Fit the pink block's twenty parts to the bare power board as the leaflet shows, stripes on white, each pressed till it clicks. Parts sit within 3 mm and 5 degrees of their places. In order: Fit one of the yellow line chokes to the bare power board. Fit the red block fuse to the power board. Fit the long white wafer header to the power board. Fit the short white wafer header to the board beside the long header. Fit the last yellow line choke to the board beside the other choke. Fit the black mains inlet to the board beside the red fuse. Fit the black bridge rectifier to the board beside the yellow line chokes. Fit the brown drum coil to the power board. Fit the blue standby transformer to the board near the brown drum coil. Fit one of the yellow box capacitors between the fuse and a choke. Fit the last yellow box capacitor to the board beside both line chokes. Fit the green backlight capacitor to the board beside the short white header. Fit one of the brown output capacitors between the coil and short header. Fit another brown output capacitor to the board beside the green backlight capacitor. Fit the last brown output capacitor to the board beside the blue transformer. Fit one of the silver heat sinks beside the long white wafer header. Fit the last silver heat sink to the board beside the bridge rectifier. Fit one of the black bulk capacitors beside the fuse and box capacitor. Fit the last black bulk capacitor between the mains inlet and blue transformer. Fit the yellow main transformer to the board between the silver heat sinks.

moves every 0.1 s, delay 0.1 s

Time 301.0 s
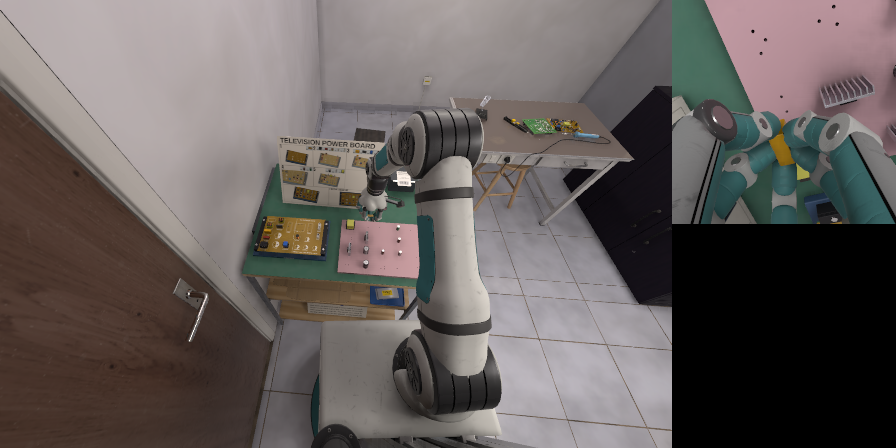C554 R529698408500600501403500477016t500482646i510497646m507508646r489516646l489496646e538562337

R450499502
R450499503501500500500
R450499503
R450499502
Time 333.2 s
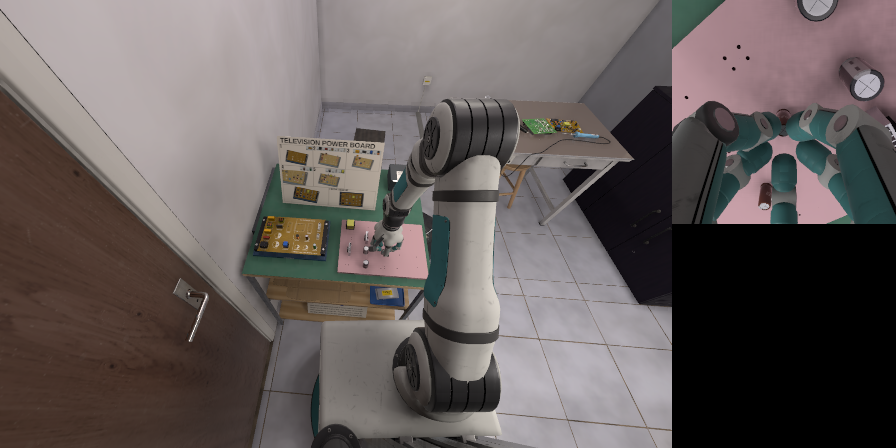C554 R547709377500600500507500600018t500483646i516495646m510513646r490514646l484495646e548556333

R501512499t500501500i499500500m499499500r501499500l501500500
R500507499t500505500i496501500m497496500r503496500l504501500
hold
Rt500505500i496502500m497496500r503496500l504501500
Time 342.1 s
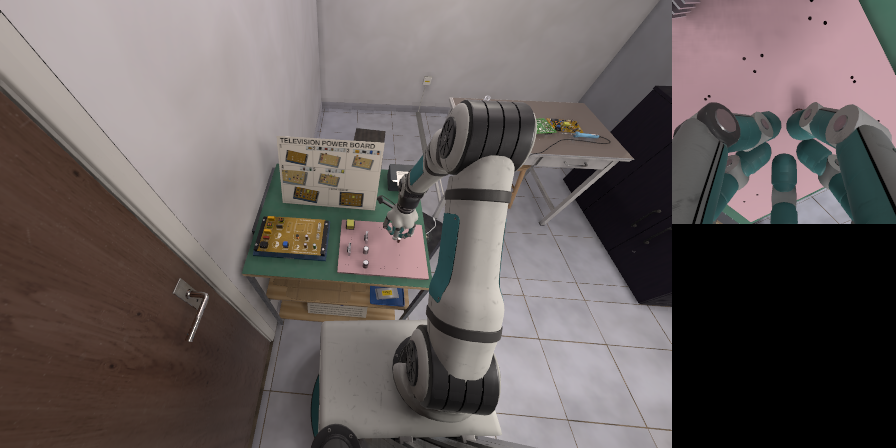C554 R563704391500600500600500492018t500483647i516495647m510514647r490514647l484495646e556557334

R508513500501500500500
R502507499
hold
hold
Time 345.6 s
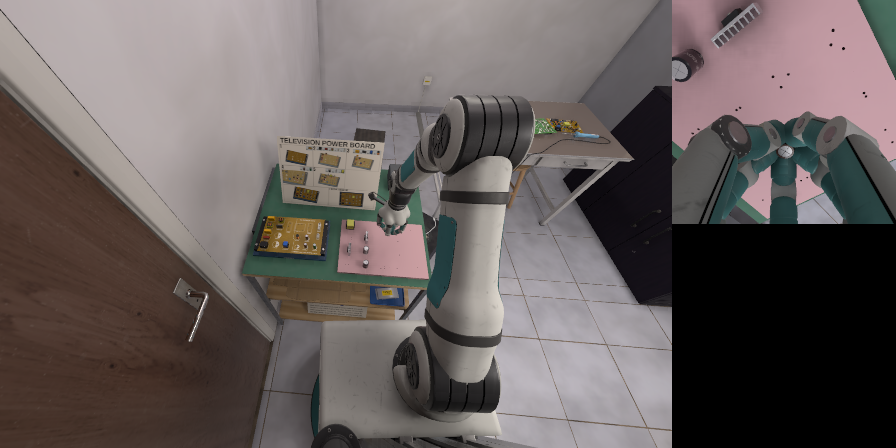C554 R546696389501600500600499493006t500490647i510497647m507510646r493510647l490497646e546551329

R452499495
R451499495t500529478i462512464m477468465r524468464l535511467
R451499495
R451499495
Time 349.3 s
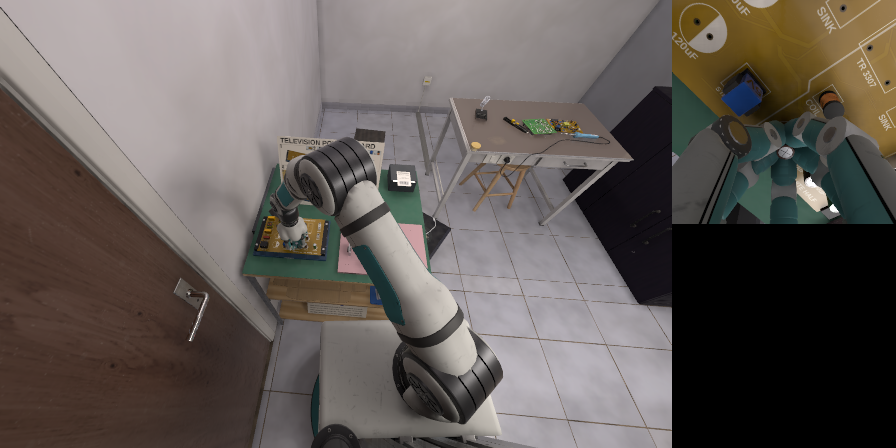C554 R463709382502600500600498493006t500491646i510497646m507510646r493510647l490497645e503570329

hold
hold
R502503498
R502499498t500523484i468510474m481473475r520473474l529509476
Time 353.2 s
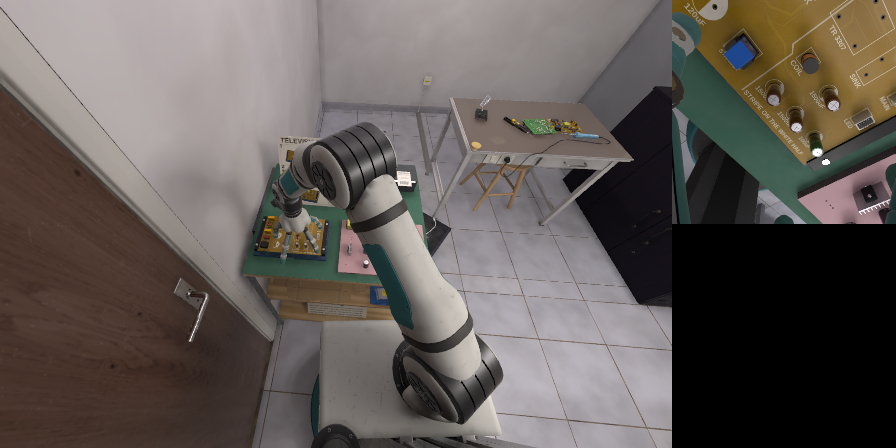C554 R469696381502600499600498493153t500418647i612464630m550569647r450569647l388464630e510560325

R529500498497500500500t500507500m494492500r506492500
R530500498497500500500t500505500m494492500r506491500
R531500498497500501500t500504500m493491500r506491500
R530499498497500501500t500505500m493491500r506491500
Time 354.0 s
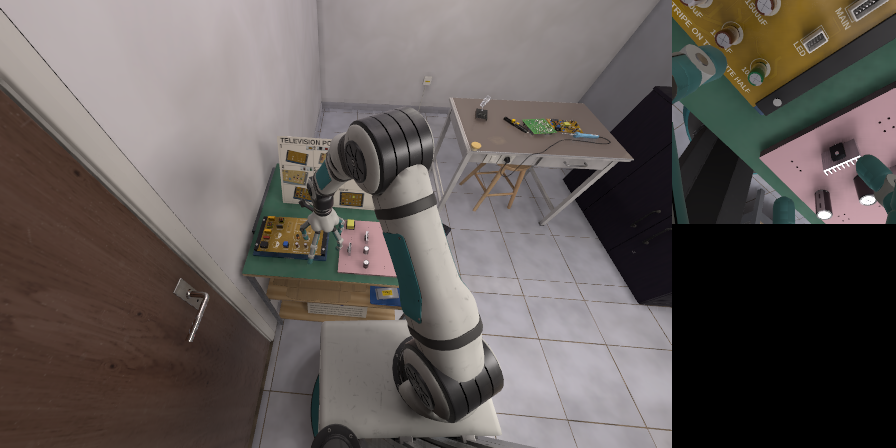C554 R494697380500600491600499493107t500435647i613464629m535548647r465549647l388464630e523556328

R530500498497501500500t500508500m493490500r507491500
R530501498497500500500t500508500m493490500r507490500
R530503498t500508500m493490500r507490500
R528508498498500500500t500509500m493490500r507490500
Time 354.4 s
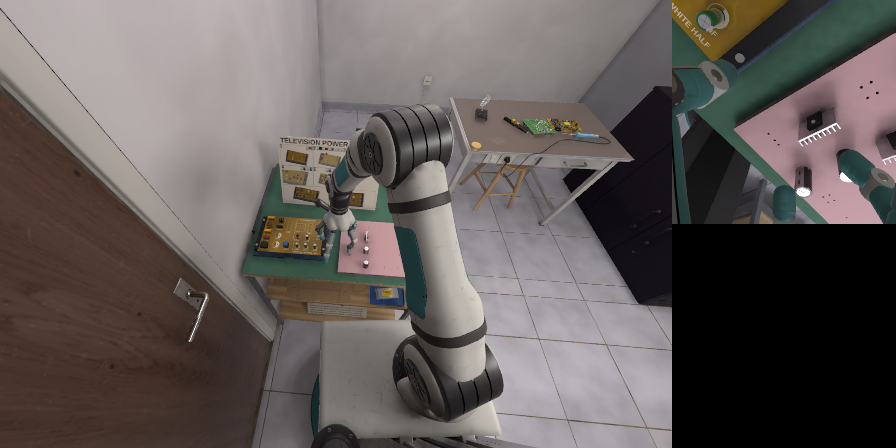C554 R507698380499599486600500492082t500444647i613464629m527537647r473538647l388464630e529555329

R523513498498500500500t500510500m493490500r507490500
R513512499t500511500m493490500r507491500
R505508500t500511500m493491500r507490500
R501505499t500511500m493491500r507490500
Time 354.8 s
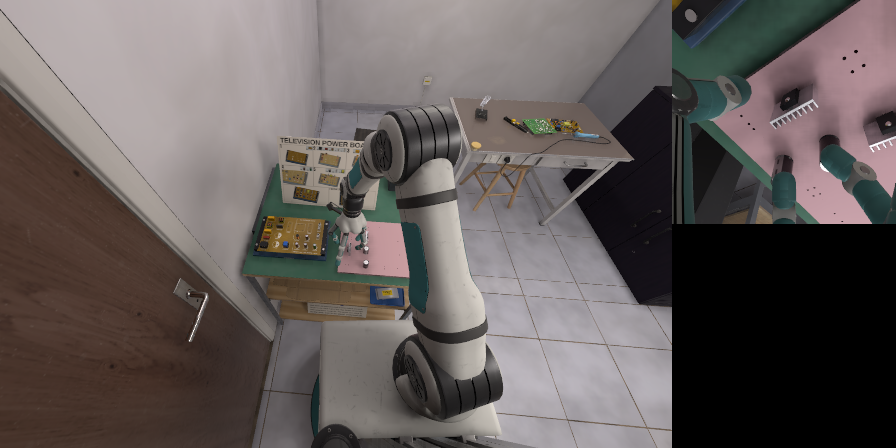C554 R514703380499599484600500493055t500457647i613464629m519526647r481526647l388464630e531558333

R500503499t500511500m497495500r504495500
R500501499t500511500m497495499r504495499
R501500499t500511500
Rt500509500m499499500r501499500
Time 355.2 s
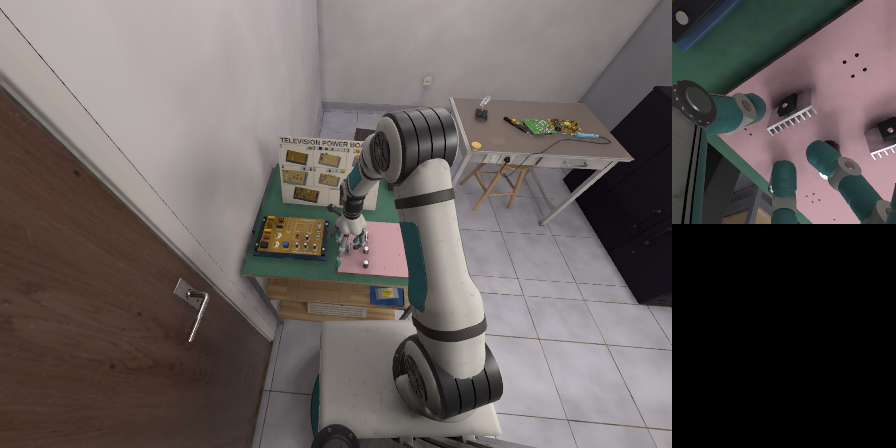C554 R514704380499599484600499493034t500471647i613464629m514519647r487519647l388464630e531559333

Rt500507497i498500502m495493497r505493497l501500501
Rt500501500i500499500m499499500r501499500l499500499
Rt500502500
Rt500508497i499500501m497496497r503495497l502501502
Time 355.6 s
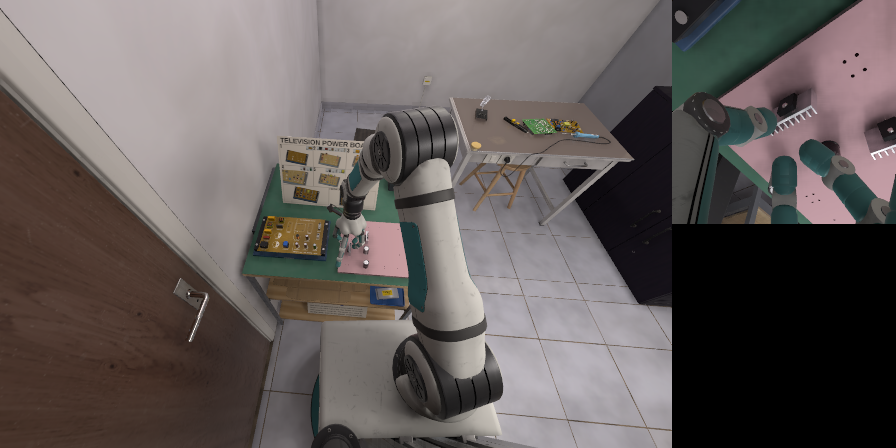C554 R515704380500599484600499493023t500478646i612463630m511515646r489515646l388464630e531559333

Rt500500501i500500499m501501501r499501501l499500500
Rt500499501
Rt500497502
hold
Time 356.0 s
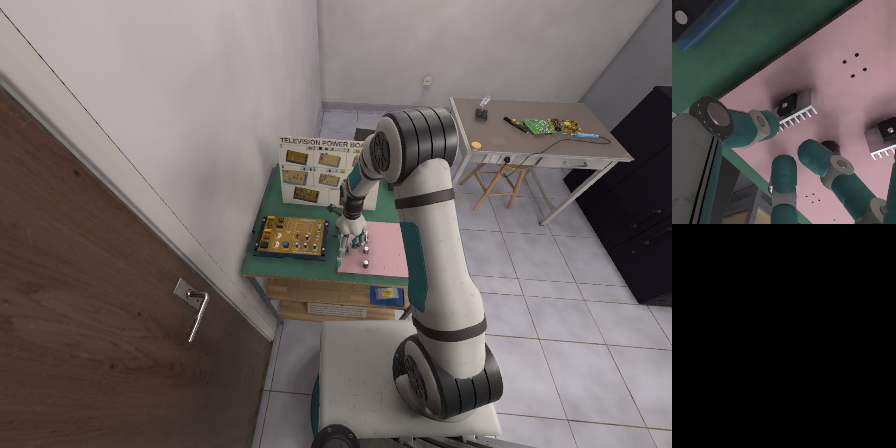C554 R515704380500599484600499493023t500480646i610464632m512516646r489516646l388464630e531559333

Ri502500498l499499499
hold
Ri502500498
Ri502499498
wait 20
R501509500500500501500
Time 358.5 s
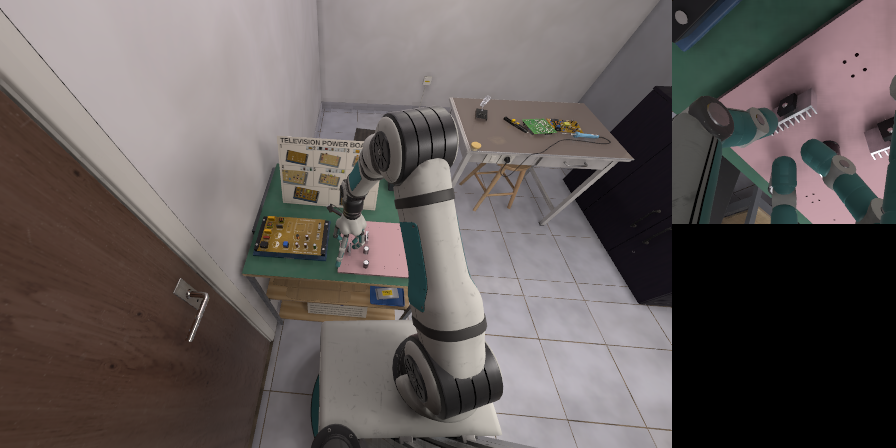C554 R515704380500599484600499493024t500479647i607465635m512516647r488516647l387463629e531559333

R502519500
R502522499
R501517499
R501508499
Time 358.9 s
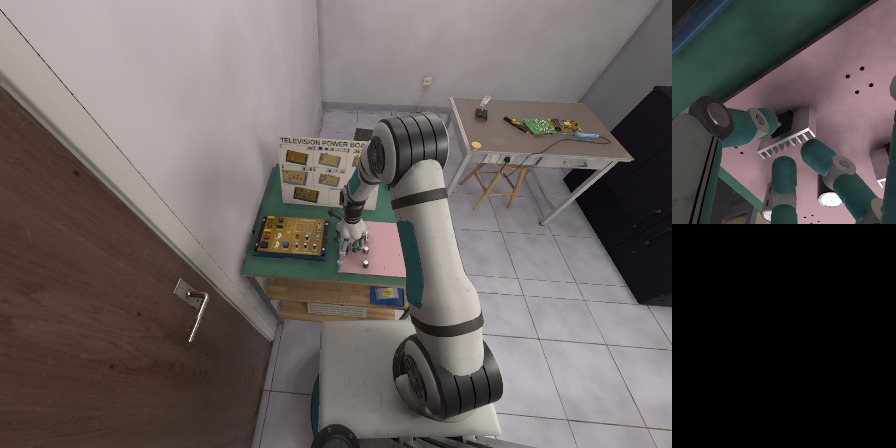C554 R515713380499599484600500493024t500479647i607465635m512516647r488516647l387463629e530564338

hold
hold
Rt500502500i506498494m499498500r501498500
Rt500505500m497496500r503495500
hold
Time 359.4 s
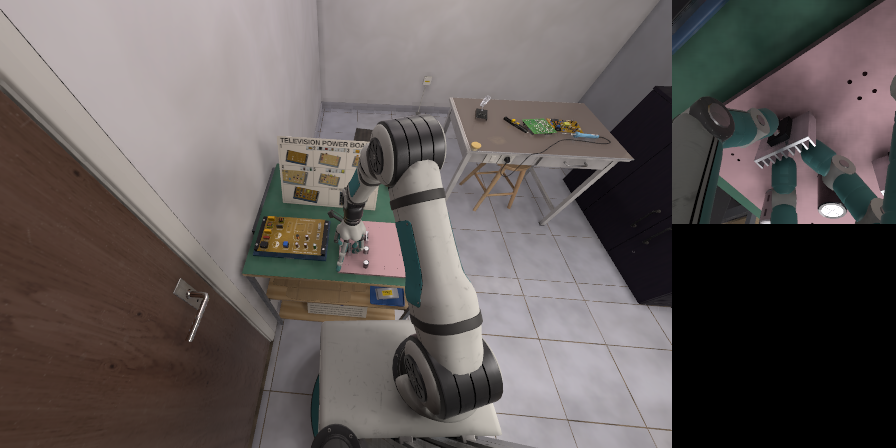C554 R515713380499599484600500493021t500481647i608465634m511515647r489515647l387463629e530565338

Rt500505500m496496500r504495500
Rt500505500m496496500r504495499
Rt500500499m496495500r501499499
Rt500506496i504499496m497495496r504494496
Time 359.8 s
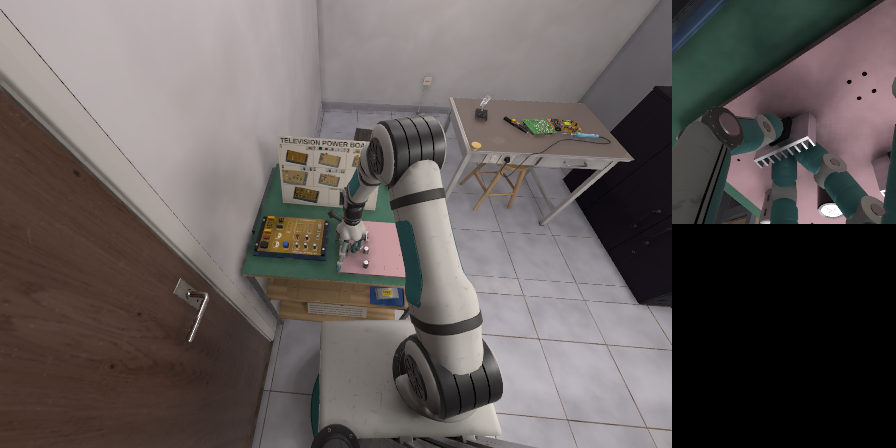C554 R515713380499599484600500493013t500484647i608465633m508512648r492512648l387463629e530565338

Rt500518488i502500498m492487489r510486489l503501503
Rt500528480i499501501m487480482r515479483l506502505
Rt500530478i496501503m486479481r515478481l508503507
Ri496501503m486479483r514478482
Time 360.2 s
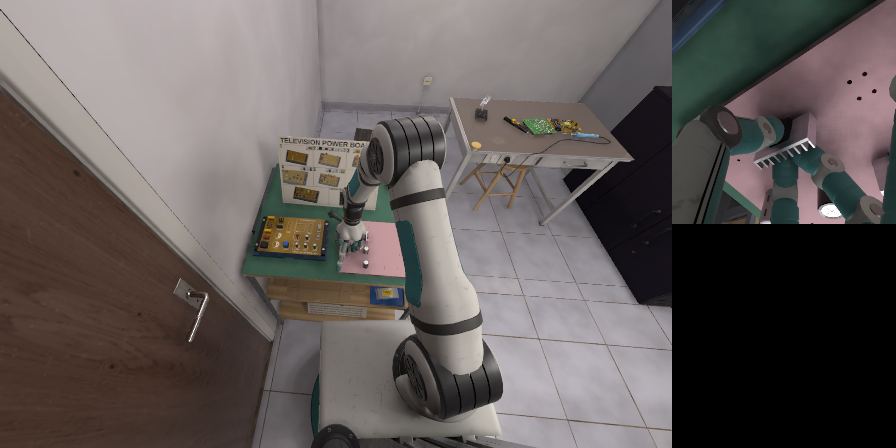C554 R515713380499599484600500493009t500487645i605466637m506510645r494510646l393465634e530565338

R500496499t500528479i497501502l506502505
R500492499i499500501m487478482r513477482l506502505
R501486499l506502504
R501480499i501500499l503501502
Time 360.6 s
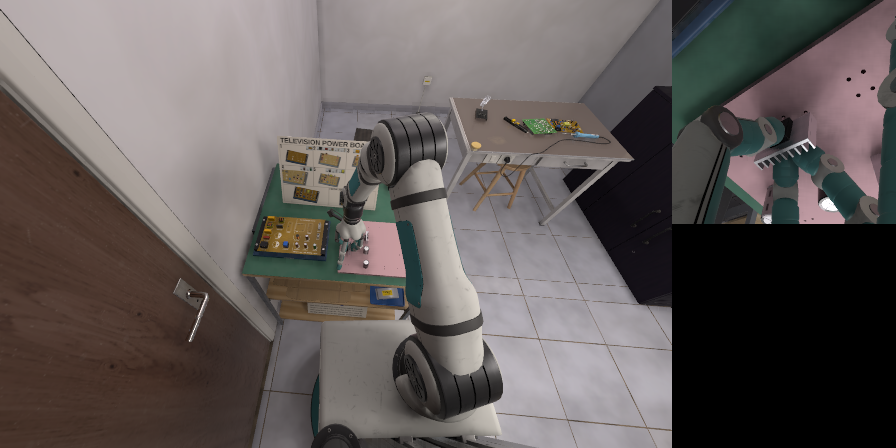C554 R515710380499599484600500493009t500487645i599468641m506510646r494510646l399467640e530562336

R501473499
R499470500r512477482l503501502
R487473508
R473480516
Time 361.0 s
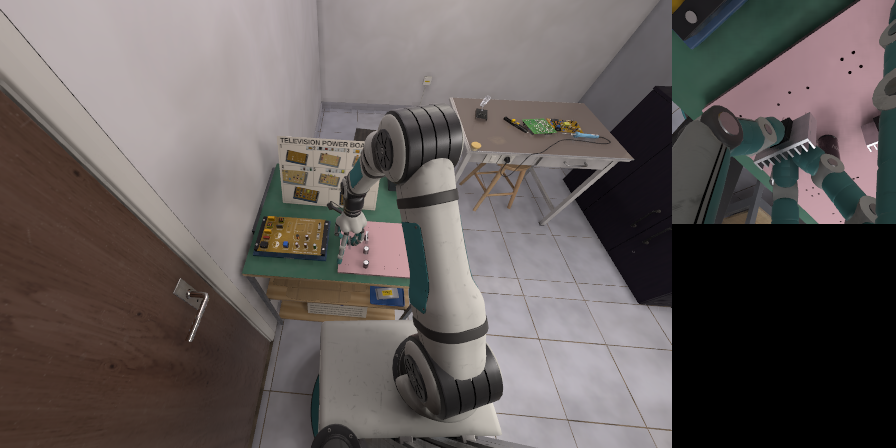C554 R512699382499599485600500492009t500487645i595469643m506510646r494510646l402468641e530556331

R464489522
R461495524500500501500
R461499524
R461499523
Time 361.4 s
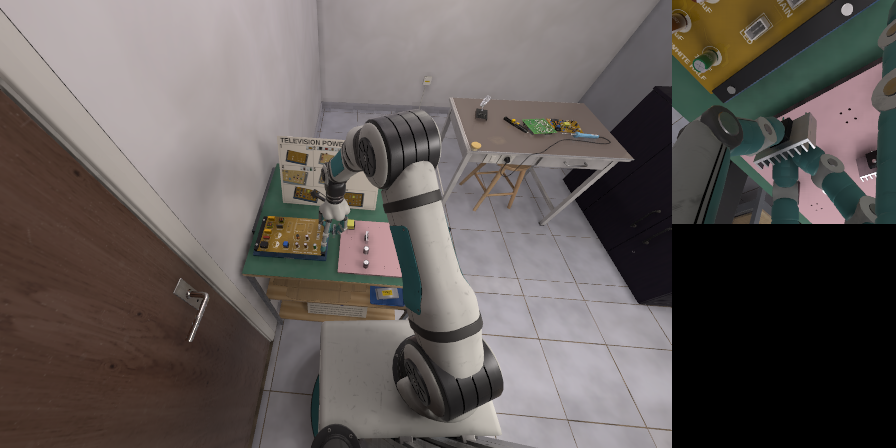C554 R495696392498599484600500493009t500487645i595469643m506510646r494510646l404469642e523562334

R461500523
R462502523
R468508520m488477482r511476482
R475513515
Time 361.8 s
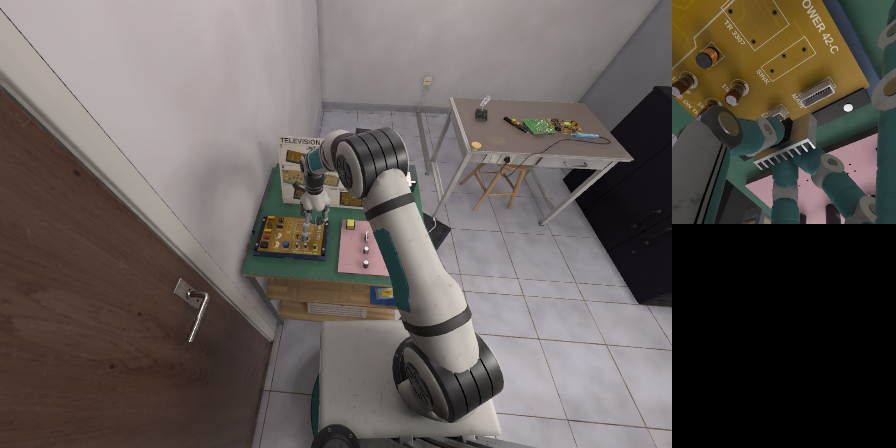C554 R479698401498599484600500493009t500487645i595469643m506510646r494510646l404469642e515574338

R487517508501500501500
R496518501
R501514499
R501508499
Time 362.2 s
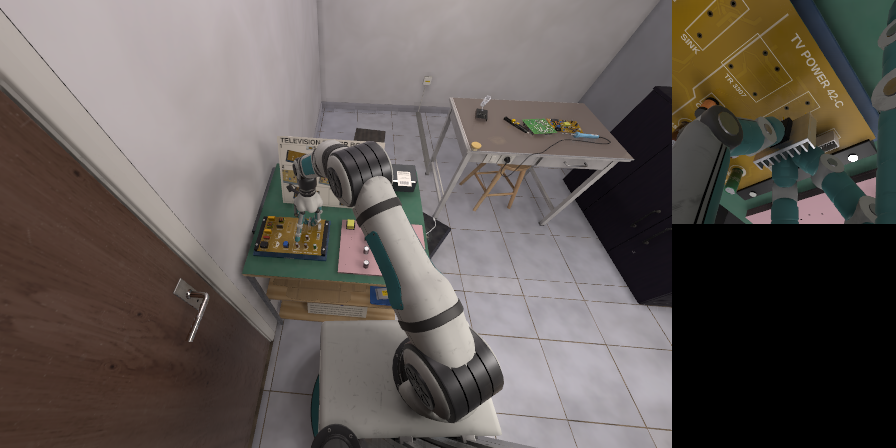C554 R475705404498599484600501493008t500487645i595469643m506510646r494510646l404469642e513581341

R501503499
R501500499
hold
Rm489477482r510476482
R501499499
R502500499499500501500
R502501500497500501500
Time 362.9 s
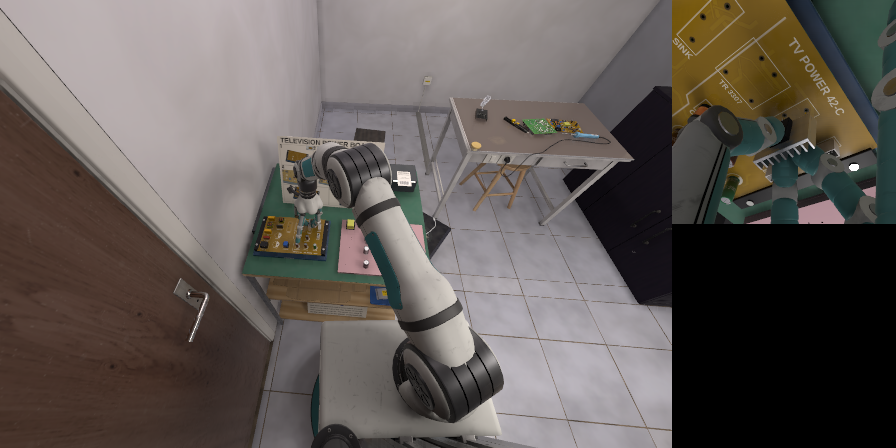C554 R475707404498599485600501493009t500487645i595469643m506510645r494510646l404469642e513582341

R502501500
R501502499
R501503498
R501503499
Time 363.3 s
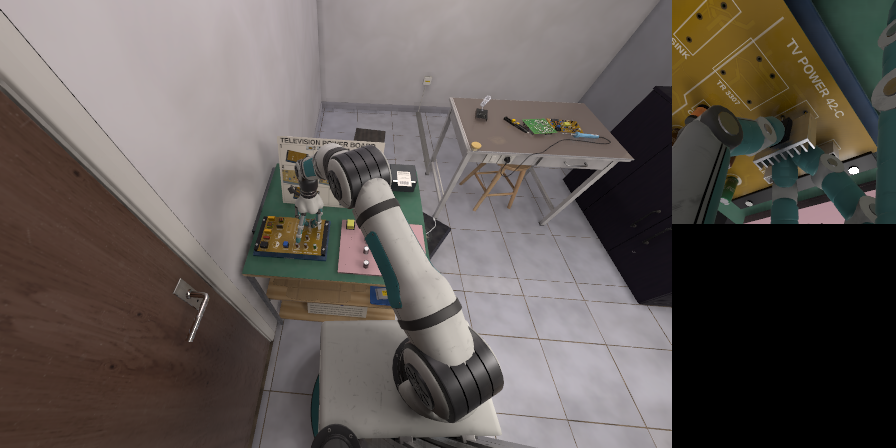C554 R475708404497598482600502493009t500487645i595469643m506510645r494510646l404469642e513584342

Rm490477483r509475483
hold
hold
R501502499
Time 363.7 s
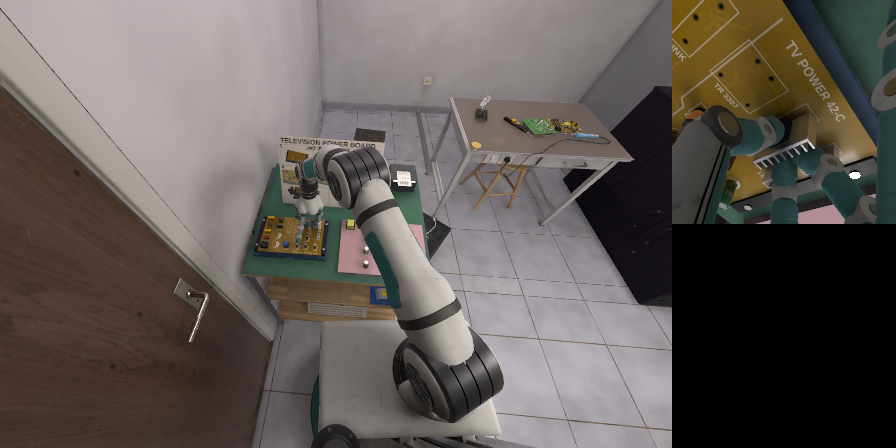C554 R475709404497598482600502493008t500486646i595469643m506510645r493510646l404469642e513584343

R501504499
R501506499
R501509498
hold
Rm486479482r516478481
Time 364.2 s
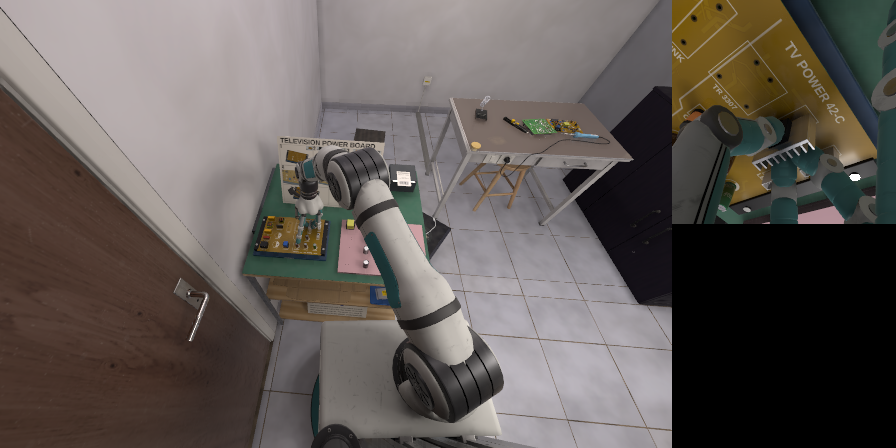C554 R475709405497598482600502493008t500487645i595469643m506510645r493510646l404469642e512585344

hold
hold
R501503499
R501500498t500522485i504499498m490483487r512483486
R501499498t500508496i501500499m496494496r504494496
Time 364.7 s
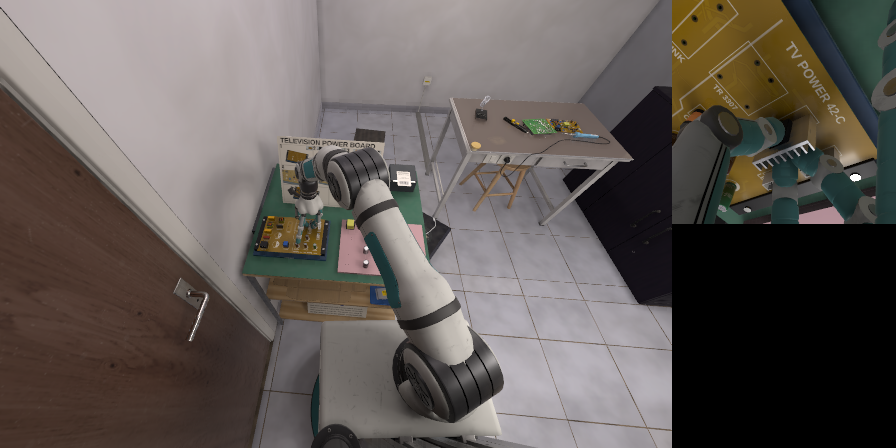C554 R475709404497598482600502493008t500487645i596469643m506510645r494510646l404469642e513585343

Rt500499500i499500500m499500500r499500500
Rm500500499
Ri500500501m500500499r500500499
R501500499t500500499i502500500m500500499r500500499
Rt500497500i504499498m502503500r498503500l497499498
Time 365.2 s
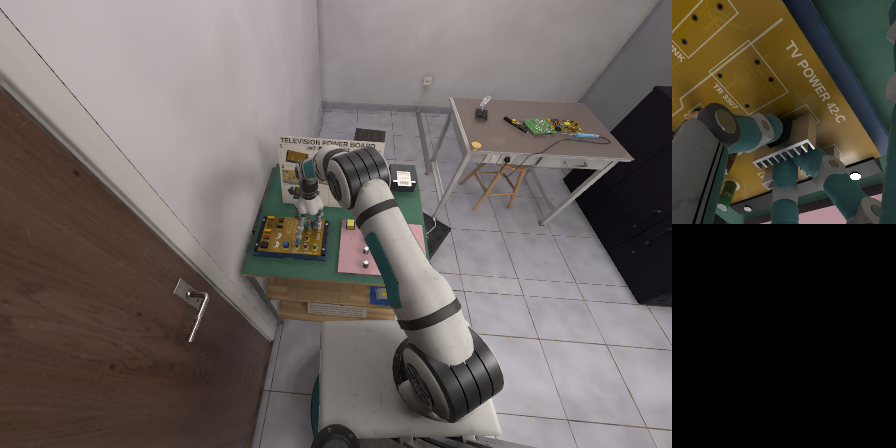C554 R475709404497598482600502493013t500484646i595469643m507512646r493512646l404469642e513584343

Rm503503500r497503500
Rt500497500
Rt500499500i506498495r498502500l493498495
R501498499i509497493m502501501l491497493
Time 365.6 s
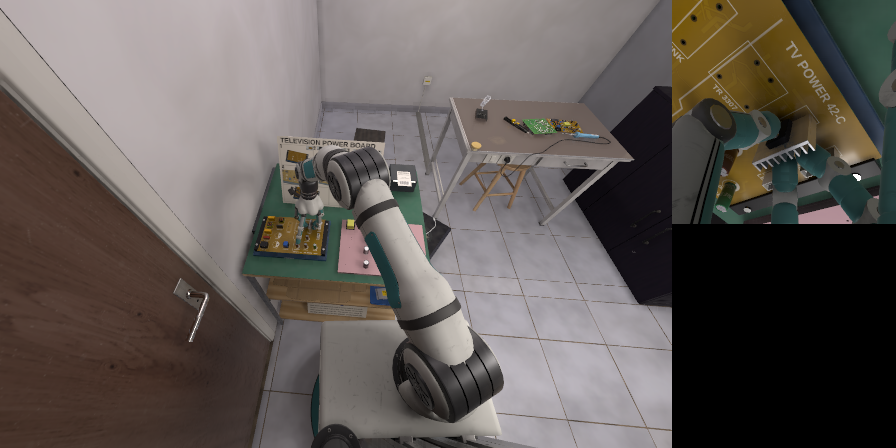C554 R475709404497598482600502493020t500481646i599468641m509515645r490515646l401468640e513584343

R501494499t500500501i507497495l491497493
R501488499i512496490l492497493
R501480499i508497493r499500500l494498495
R504474498t500499500m501501500r499501500l496499496
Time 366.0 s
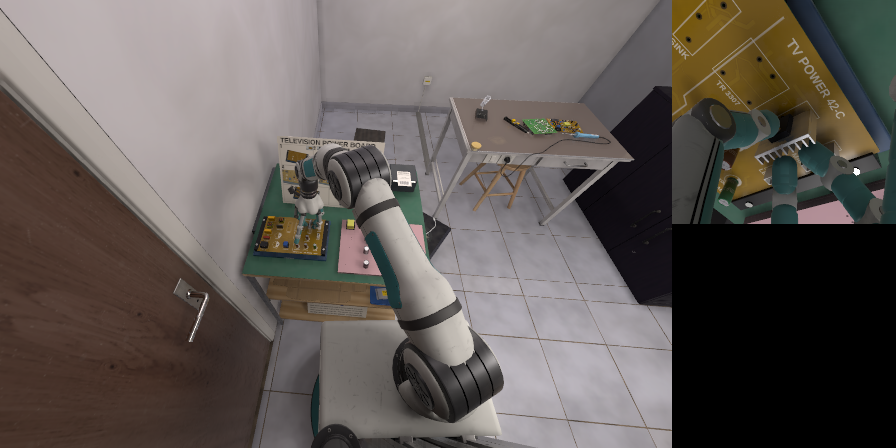C554 R476706404497598482600502493022t500481647i608465634m511515646r489516646l391464632e513581341

R518474496501500500500i503499497
R534480493502500500500
R545488491503500500500t500499500l496499496
R549495490503500499500l496499496
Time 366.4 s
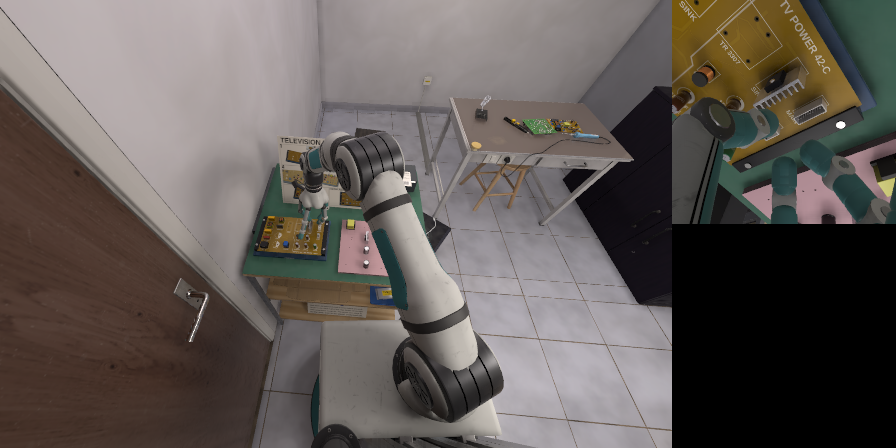C554 R485697402497599484600502493024t500480647i612464630m511516646r488516646l391465633e520569338

R549498489503500499500
R549499489504500499500l496498496
R550499489504500499500l496498496
R550499489504500499500
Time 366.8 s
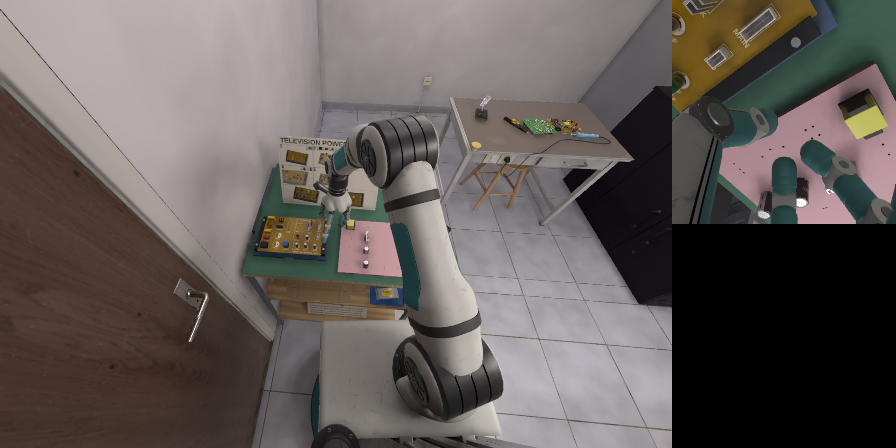C554 R507696398498599490600502493024t500479647i612464630m511516646r488516646l390464632e530560335

R549502489504500499500
R546507490503500499500
R537514492503500499500
R526520494504500499500
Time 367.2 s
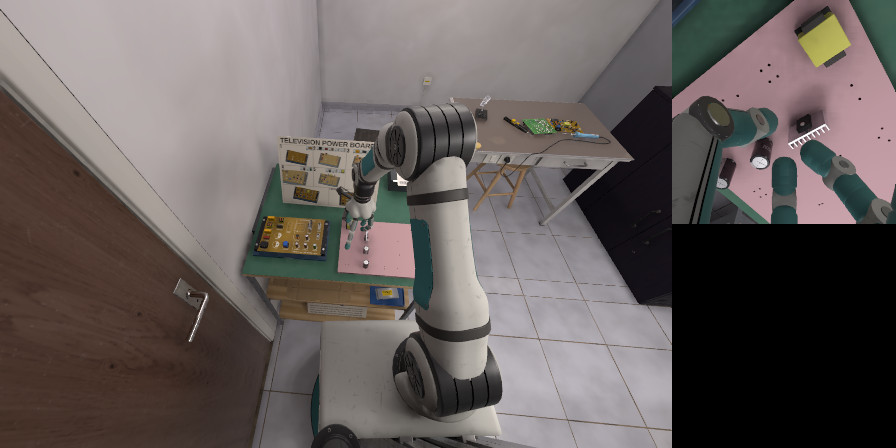C554 R527698395498600495600501493024t500479647i612464630m511516646r488516646l388464630e539557334

R514520496503500499500
R506515498503500499500
R502507499502500499500
hold
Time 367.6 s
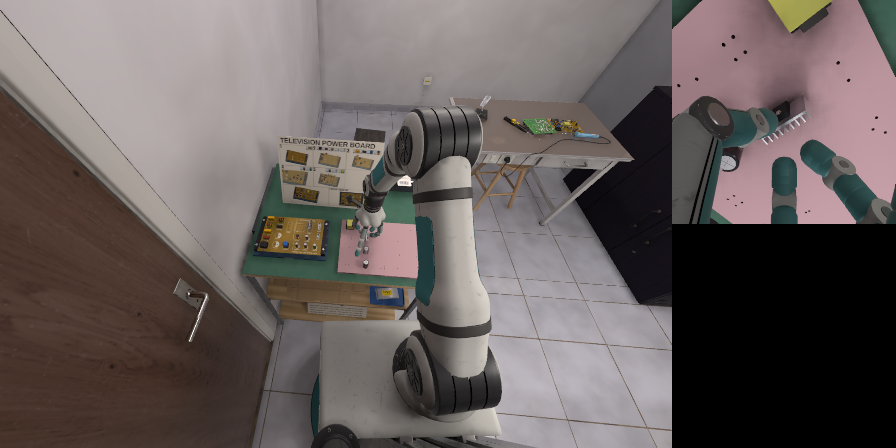C554 R532706394499600500600501493024t500479647i612464630m511516646r488516646l388464630e540560336

R501499499
hold
R501500499
R501506498
R501511498
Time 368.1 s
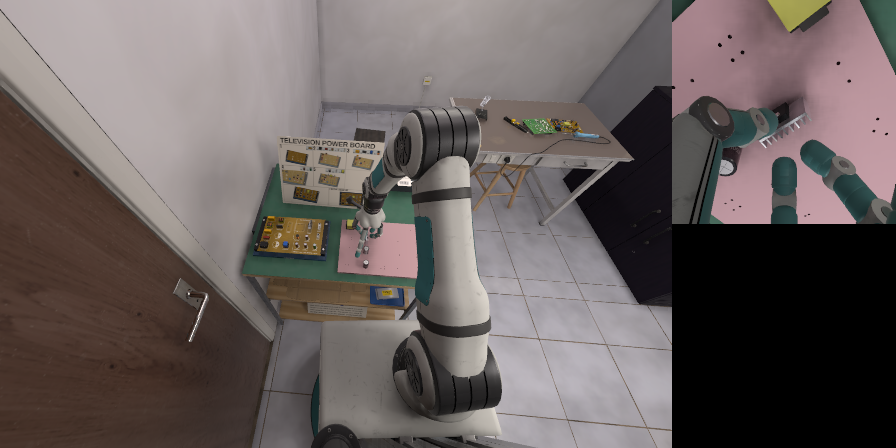C554 R532708393500600500600500493024t500479647i612464630m511516646r488516646l388464630e540560337

R501514499
R501514499
R501509499
hold
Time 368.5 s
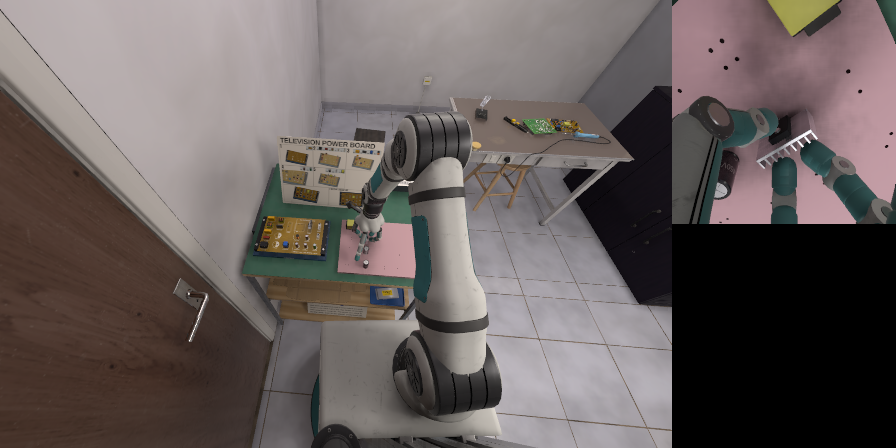C554 R532713393500600500600500493024t500479647i612464630m511516646r488516646l388464630e540564339

hold
Rt500502500m500499500r500499500l499500499
Rt500505500m498496500r502497500
Rt500505500
Rt500505500m497496500r503497500
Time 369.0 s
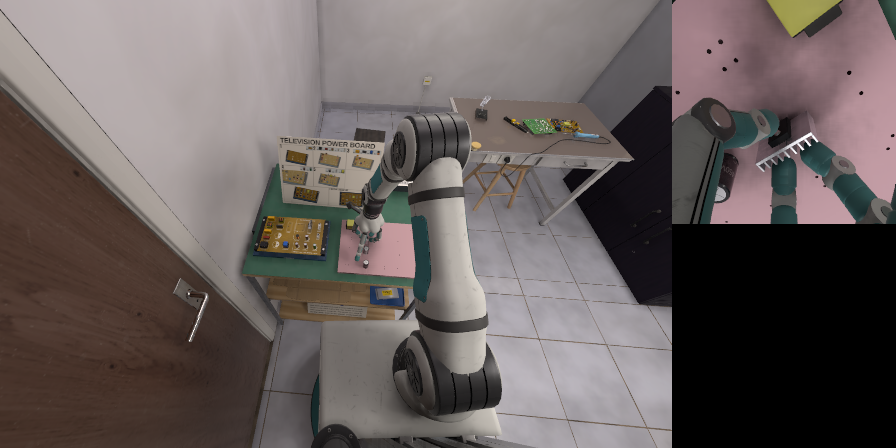C554 R532713393500600500600500493020t500483647i612464630m511515646r489515646l389464631e539564339

Rt500505500m497496500r503496500
Rt500503500m497496500
Rt500500499m500500499
Rt500512492i498501502m494491493r506492494l499500499
